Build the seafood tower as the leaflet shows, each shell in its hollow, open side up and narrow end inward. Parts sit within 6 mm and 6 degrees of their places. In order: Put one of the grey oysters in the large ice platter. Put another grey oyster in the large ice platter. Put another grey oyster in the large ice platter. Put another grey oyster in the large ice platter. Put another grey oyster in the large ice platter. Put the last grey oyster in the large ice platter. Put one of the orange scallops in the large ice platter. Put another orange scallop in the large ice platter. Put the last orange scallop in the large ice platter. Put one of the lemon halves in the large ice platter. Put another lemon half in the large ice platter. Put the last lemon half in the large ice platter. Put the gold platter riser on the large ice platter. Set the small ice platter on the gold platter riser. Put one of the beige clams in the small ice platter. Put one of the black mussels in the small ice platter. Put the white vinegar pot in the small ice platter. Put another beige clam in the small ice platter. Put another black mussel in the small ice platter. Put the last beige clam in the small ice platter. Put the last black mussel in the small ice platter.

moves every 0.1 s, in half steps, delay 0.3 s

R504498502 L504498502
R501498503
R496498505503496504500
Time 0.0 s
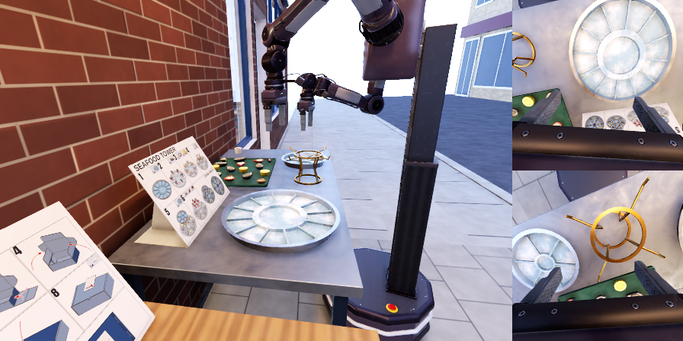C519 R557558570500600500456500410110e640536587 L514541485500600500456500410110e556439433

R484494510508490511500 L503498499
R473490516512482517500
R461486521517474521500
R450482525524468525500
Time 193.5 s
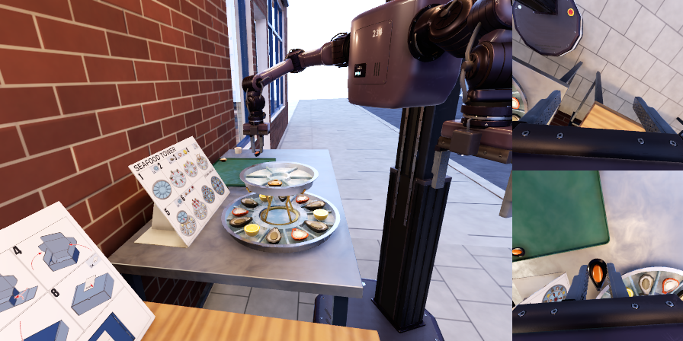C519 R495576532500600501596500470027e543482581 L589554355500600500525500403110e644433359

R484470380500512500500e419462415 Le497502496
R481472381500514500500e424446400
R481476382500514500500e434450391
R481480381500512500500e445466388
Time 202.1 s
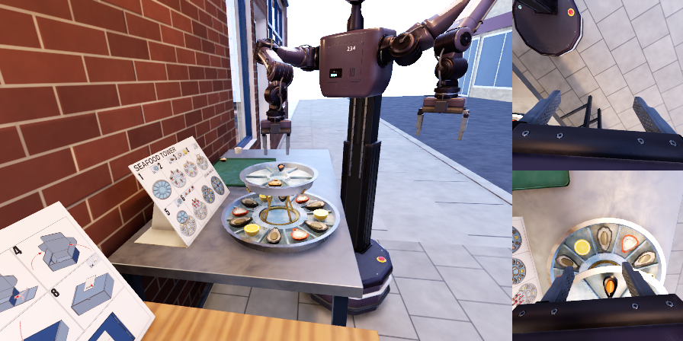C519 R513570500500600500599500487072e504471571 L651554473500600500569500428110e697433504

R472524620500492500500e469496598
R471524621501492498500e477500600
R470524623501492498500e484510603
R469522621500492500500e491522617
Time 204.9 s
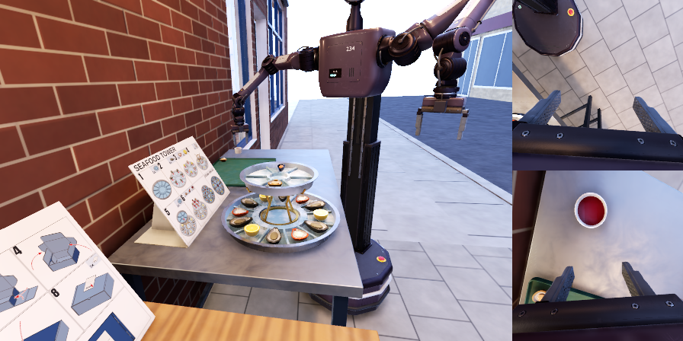C519 R466601687501600499595499531072e518480670 L651554473500600500569500428110e697433503

R496500527
R499500511
hold
hold
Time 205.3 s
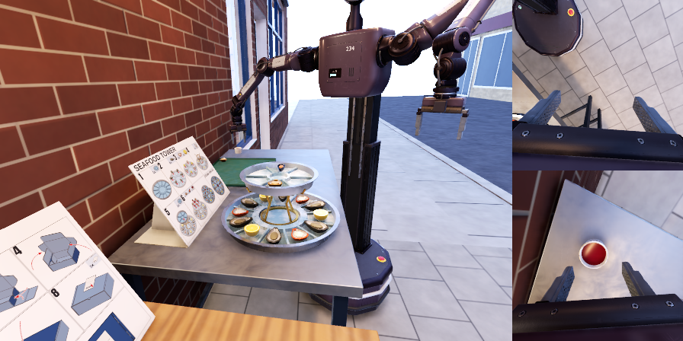C519 R462603700501600500594499534072e513484665 L651554473500600500569500428110e697433503

hold
hold
R503496499
R505496498
hold
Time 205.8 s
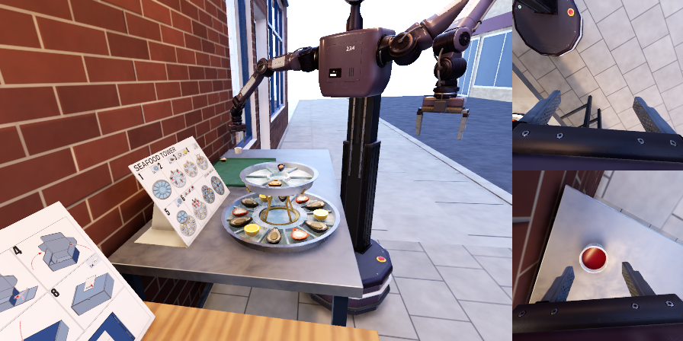C519 R462603701500600500594500534072e513484665 L651554473500600500570500428110e697433503

R504498497
hold
R503498499
R502500501
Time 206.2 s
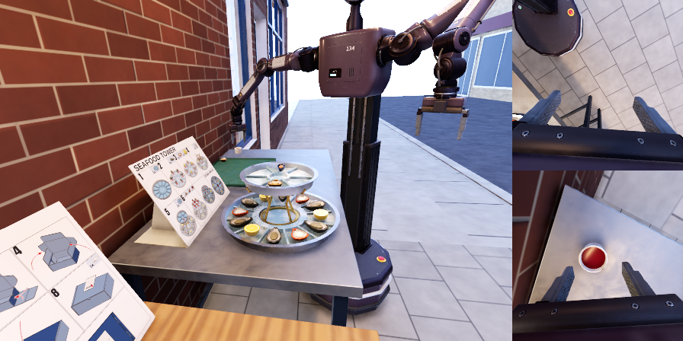C519 R462603701500600500594500534072e513483665 L651554473500600500569500428110e697433503

R499508502
R495518502499498502500
R490532502
R492542498
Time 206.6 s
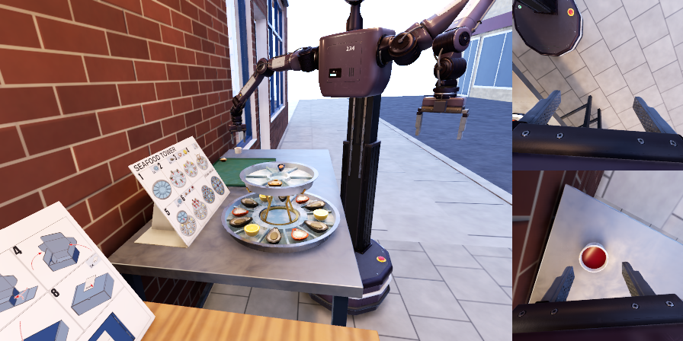C519 R462604701500600500594500534072e512484664 L651554473500600500569500428110e697433503

R499544497
R503538499
R504524500
R504512500
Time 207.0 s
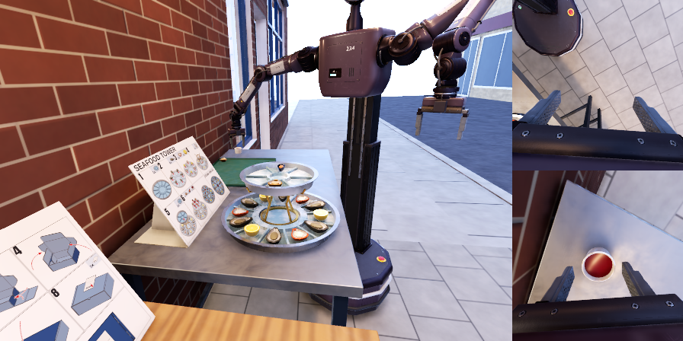C519 R460614701500600500594500535072e509495659 L651554473500600500569500428110e697433503

R502504501500500500500
hold
hold
R502496501499500502472
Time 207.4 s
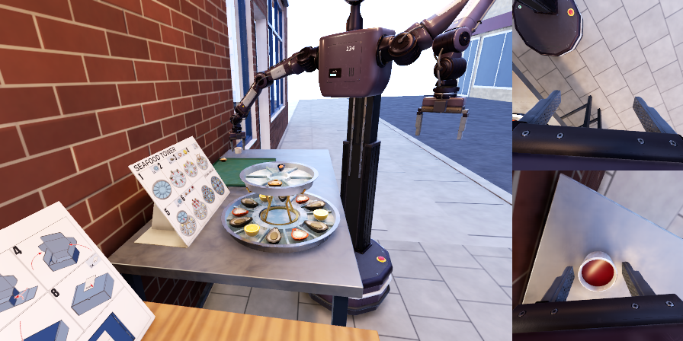C519 R460617701500600500594500534072e510501658 L651554473500600500569500428110e697433503

hold
hold
hold
hold
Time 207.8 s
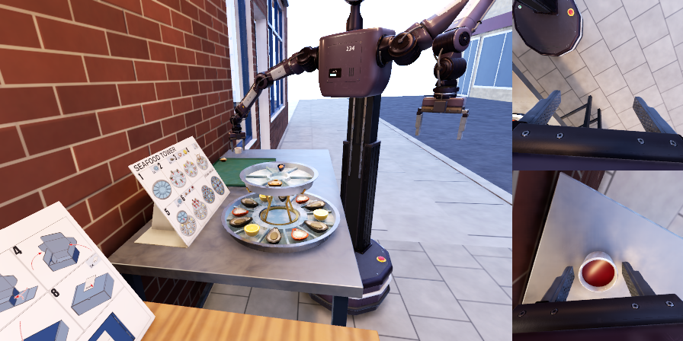C519 R460617701500600499594500534072e510500658 L651554473500600500569500428110e697433503

hold
hold
hold
R503496499
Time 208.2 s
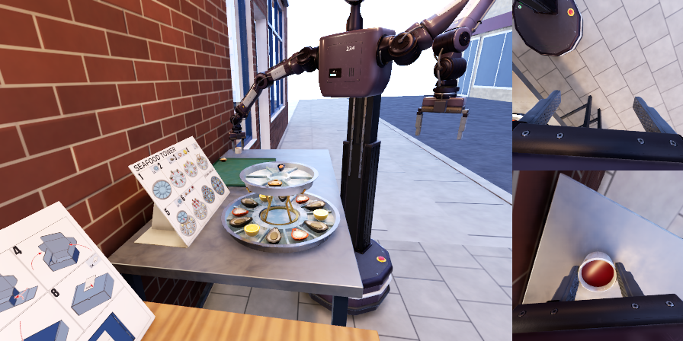C519 R460617701500600499594500534053e510501658 L651554473500600500569500428110e697433503

R503488499
R502476501e498466513
R502460501e500448518
R503450499e504444520
R503450499e508454521
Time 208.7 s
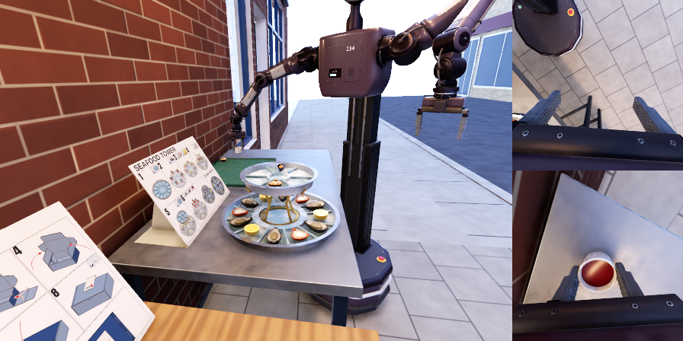C519 R460615701499600499594501534053e510497659 L651554473500600500569500428110e697433503

R504460500
R504472500
R503484499
hold
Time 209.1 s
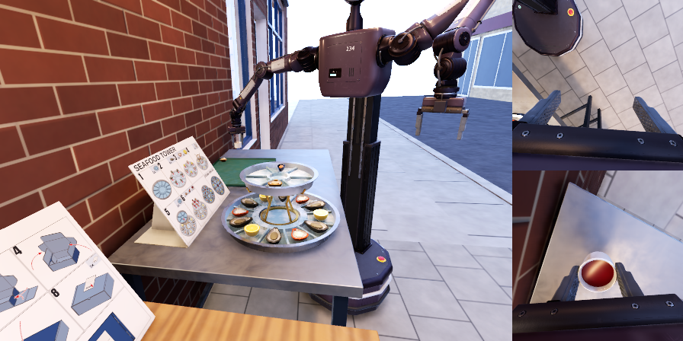C519 R460605701499600499594501535053e512486664 L651554473500600500569500428110e697433503

R502496501
hold
hold
B502502500
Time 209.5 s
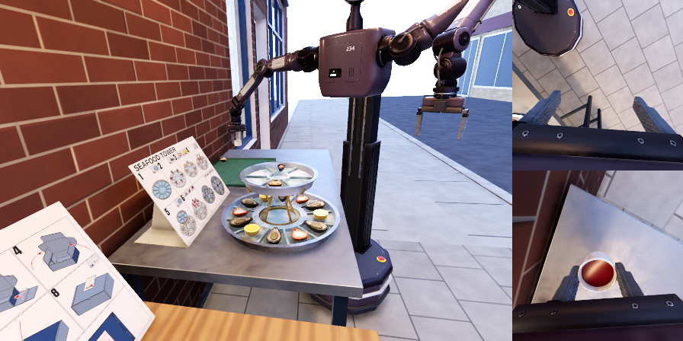C519 R460603701500600499594500535053e512485664 L651554473500600500569500428110e697433503

B510507500
B523516501
B534524501
R499492484503500499500 B541530502
B543532502
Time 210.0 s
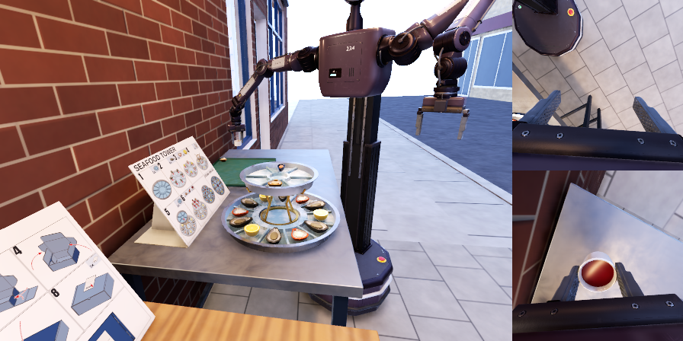C519 R460604699500600499594501534053e511484659 L651553471500600500569500428110e696433497

R502496496 B541529502
B533523501
B521515500
B508506500
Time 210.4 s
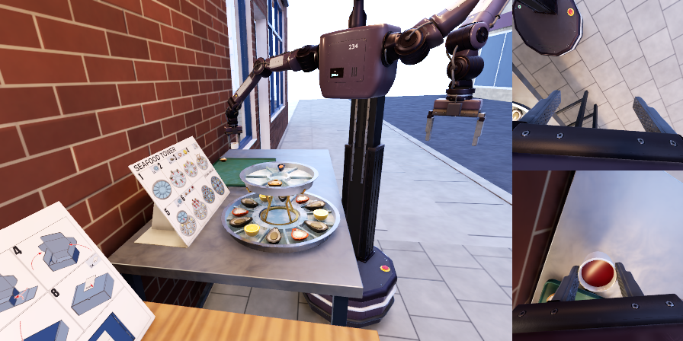C519 R454602670500600500594500535053e507484636 L647555444500600501570501429110e693433475

hold
hold
hold
hold
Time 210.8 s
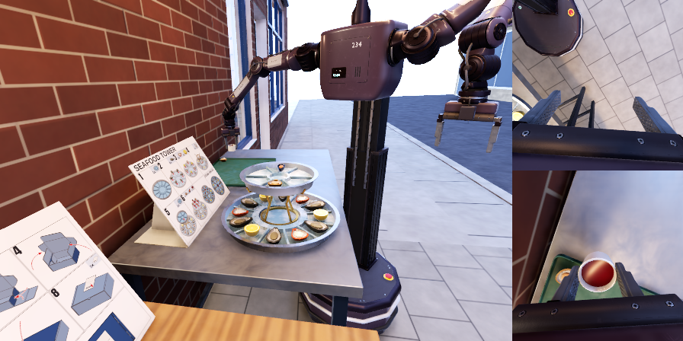C519 R453603665500600500594500535053e506484629 L646554439500600500570500429110e692433470

hold
hold
hold
hold
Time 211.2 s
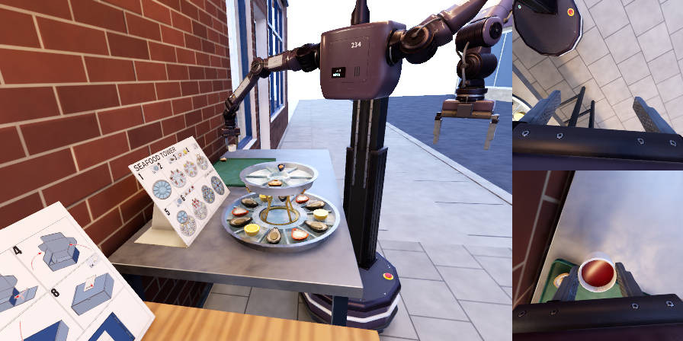C519 R453603665500600500594500535053e506485629 L646554439500600500570500429110e692433469

hold
R506496487
R509492471
R516486448
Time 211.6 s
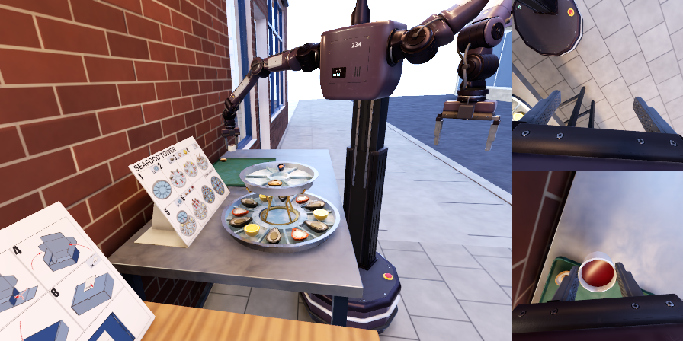C519 R453603665500600500594500535053e505485629 L646554439500600500570500429110e692433469

R524482425
R531480411
R533480403
R531478397
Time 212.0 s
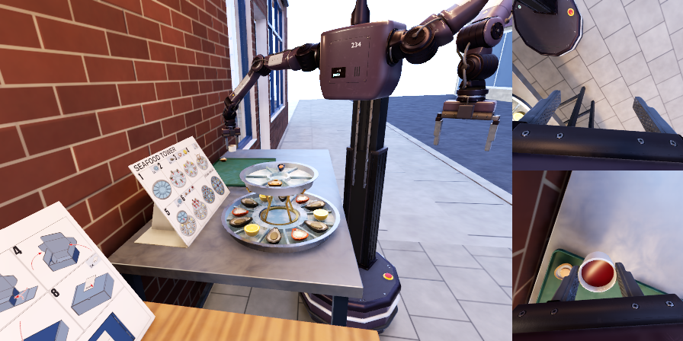C519 R456601654500600500594500535053e510479633 L646554439500600500570500429110e692433469

R531478397
R533478398
R533478398
R532478400
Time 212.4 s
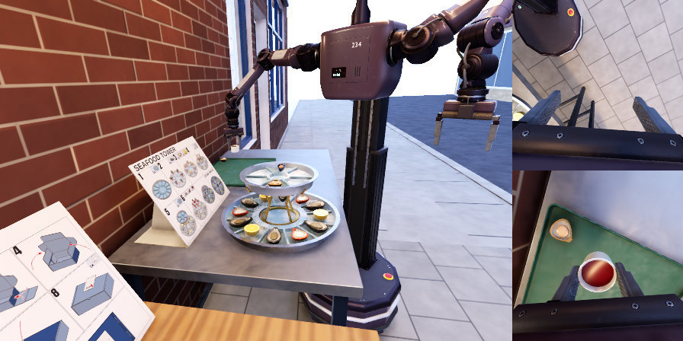C519 R462597634500600500594500535053e515473638 L646554439500600500570500429110e692433469

R532478400e498506499
R533478398e495514497
R531478397
R532478400
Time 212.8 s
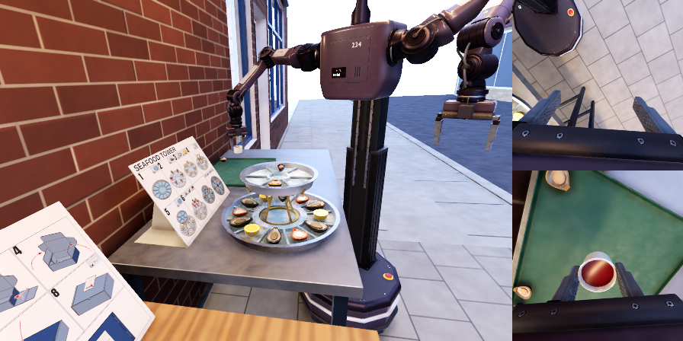C519 R470592609500600500594500535053e517472638 L646554439500600500570500429110e692433469

R532478400
R532478400
R532476400
R532476400
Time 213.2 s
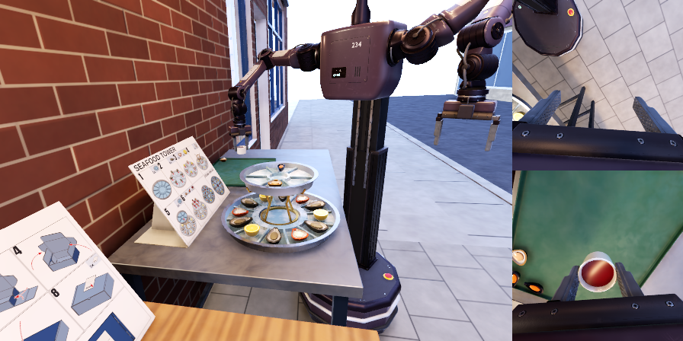C519 R476588589500600500594500535053e513475636 L646554439500600500570500429110e692433469

R532476400
R532476400
R530474399
R531474402
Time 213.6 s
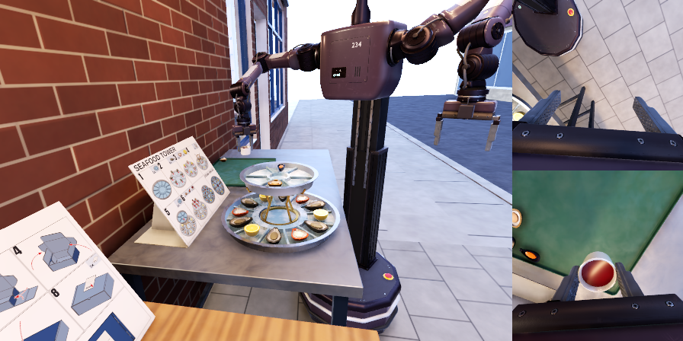C519 R483582564500600500594500535053e504481627 L646554439500600500570500429110e692433469

R532474400e453518418
R532474400e455512408
R532474400e459496401
R533476403e465480392
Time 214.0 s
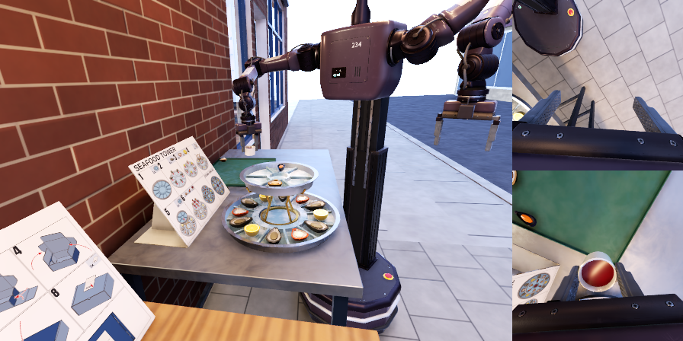C519 R489578544500600500594500535053e493487612 L646554439500600500570500429110e692433469

R531472402e473468390
R531474402e482460389
R531474402e492450386 Le499504497
R531478402e505444383
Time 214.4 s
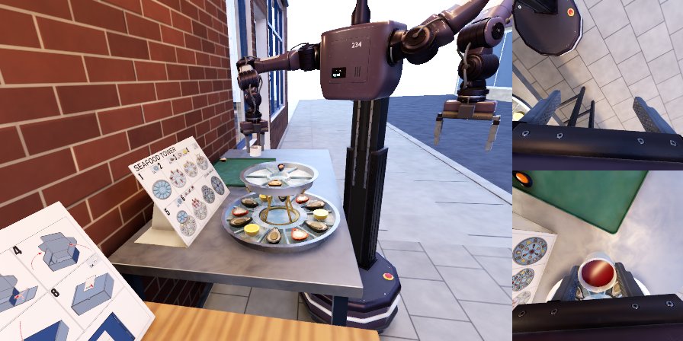C519 R497571519500600500594500535053e486483588 L646554439500600500570500429110e692433469

R532482400e517444384
R530486399e526462389
R529488401e530488399
R530492399498502499500e538498401
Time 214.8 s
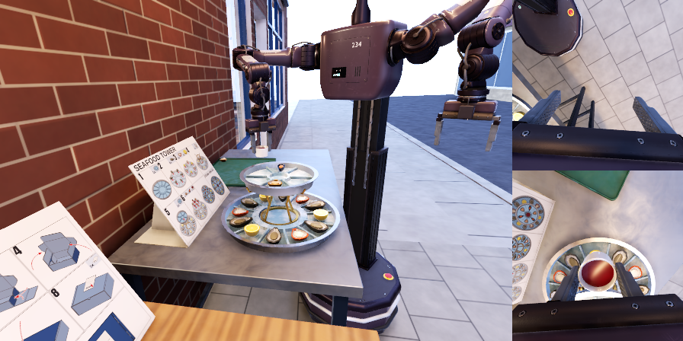C519 R503567499500600500594500535053e486471563 L646554439500600500570500429110e692433470

R530496404e545502404
R528494409e554490409
R527498420e556492418
R518514442
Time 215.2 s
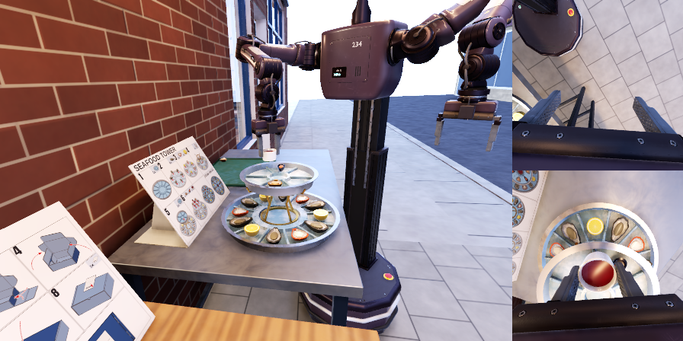C519 R509566476500600501594500534053e495470541 L646554438500600500570500429110e692433470

R511530468
R503538488
R500536500
R500528504
